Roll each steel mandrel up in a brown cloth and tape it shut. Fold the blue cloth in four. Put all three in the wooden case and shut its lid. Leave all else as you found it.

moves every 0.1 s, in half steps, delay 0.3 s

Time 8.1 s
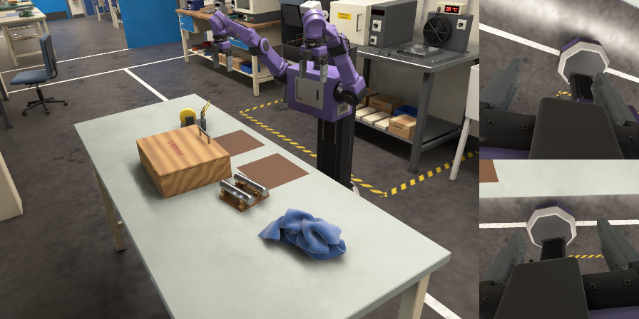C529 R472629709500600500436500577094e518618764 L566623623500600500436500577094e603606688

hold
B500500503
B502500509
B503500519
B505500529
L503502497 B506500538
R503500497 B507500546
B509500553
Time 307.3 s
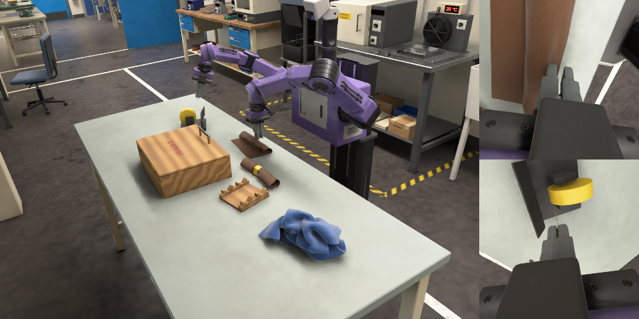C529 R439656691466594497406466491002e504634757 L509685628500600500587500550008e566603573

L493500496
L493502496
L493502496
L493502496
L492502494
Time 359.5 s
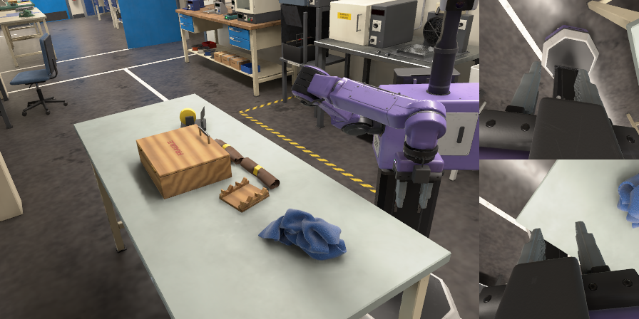C529 R588645442500600500403500523042e541589517 L669645450500600500402500522046e739576487

B510499417
B510499419
B510499422
B510499426
L502500499 B509499430
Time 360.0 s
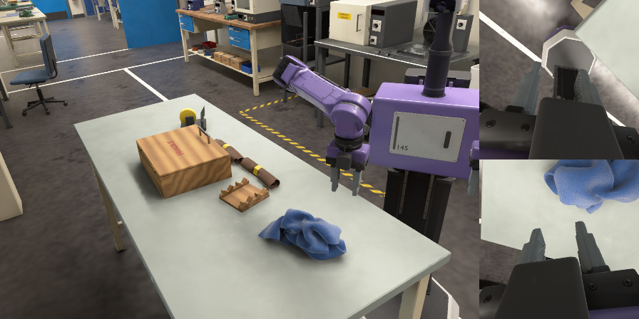C529 R554645463500600500414500552042e533589548 L634645444500600500414500551046e712576458

B508500434
B508500438
R502498499 B507500443
B506500449
B506500455
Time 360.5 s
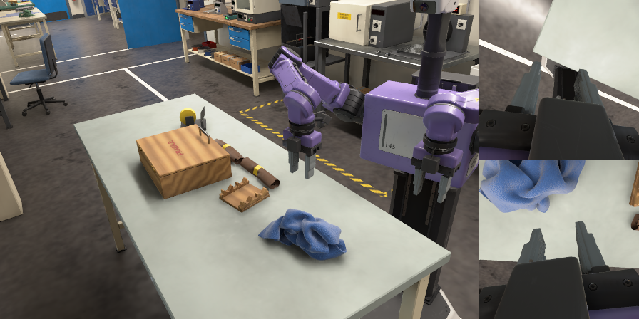C529 R532645488500600500431500573042e534589574 L604645449500600500431500572046e684576441

B505500461
L502500499 B504500467
R502500499 B503500474
B503500481
B502500488
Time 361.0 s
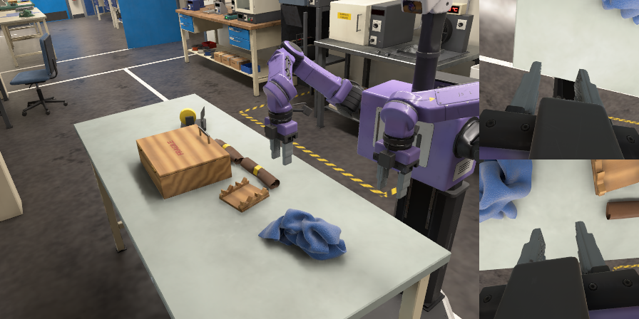C529 R522645507500600500445500584042e539589590 L586645456500600500445500583046e665576435

R501500498 L501500498
hold
hold
hold
hold
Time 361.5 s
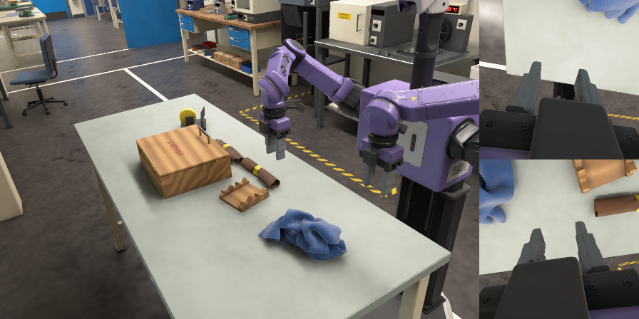C529 R520645512500600500449500586042e540589594 L581645458500600500449500586046e660577433

hold
R499502498 L500500500500502500500
R499502496 L500502500498506501497e499510488
R498506492 L501502502497510503500e499516482
R497508488 L499504502495516505500
R496512485 L499506504493522506500e499522475
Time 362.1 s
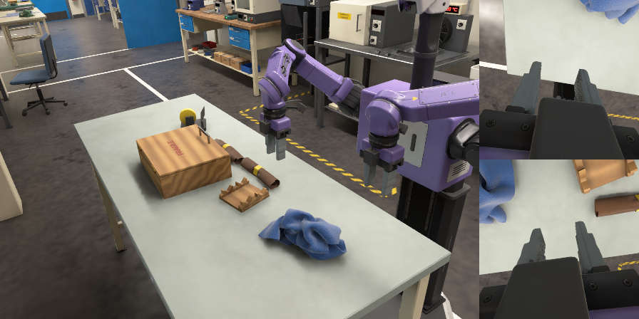C529 R520645512500600500449500586042e540589593 L581645458500600500449500586045e660577433

R495514483 L499506504491526507500e498528471
R494518479 L499508504490530509500
R493520475 L497508505488532510500
R490522472 L497508505486536510500
R489524470 L496508507486538510500e501514487
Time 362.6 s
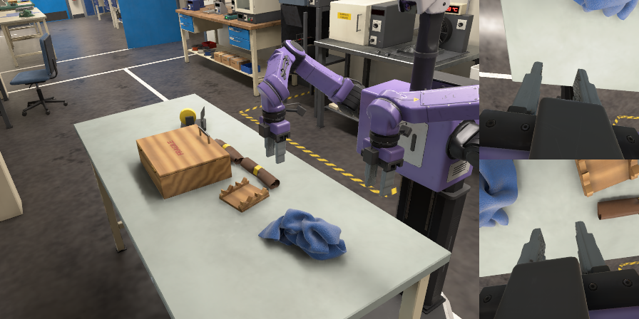C529 R519648509500600500449500586042e539590590 L581646459496600495462503592043e660582428

R489524468 L496510507486538510500
R488526466 L494512508486538510497
R488528464 L494512508486538510500
R489530462 L494512508486538510500
R487530462 L494512508486536508500
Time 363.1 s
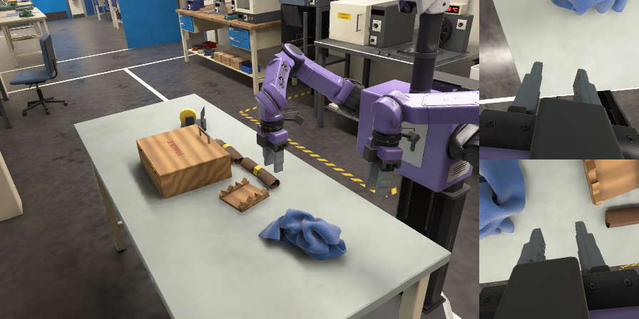C529 R517653503500600500449500586042e538592583 L580648460486598488488510599043e660585425

R487530462 L492512509486532508500
R487530460 L490514509484530509500
R487530460500500500497e490526459 L489516512481530507500e486506494
R487530462 L487518514479532506500
R487530462 L485522515475532507500
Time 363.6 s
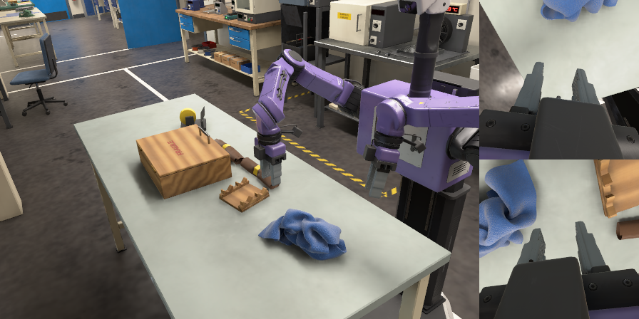C529 R514659495500600500449500586042e536595574 L579651462476595483513521597040e660586424

R488530464 L482526516471532508500
R488530464 L478526519469534507497
R488528466 L477528521469534507500
R489526468 L477530523467532507500
R491524469 L477530523467532507500
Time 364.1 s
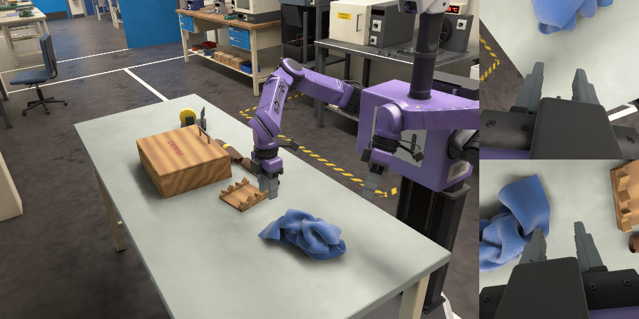C529 R511665486500600501449499586039e535600565 L575656464466590473533539586040e653585425

R492522471498498501500 L479528521469530507500e446488530
R493520475 L481526520471528506500e446492528
R493516477 L480524518473526506500e448494529
R493514481 L482522518474522505500e452494530
R494512485 L485520515478518504500e460496528
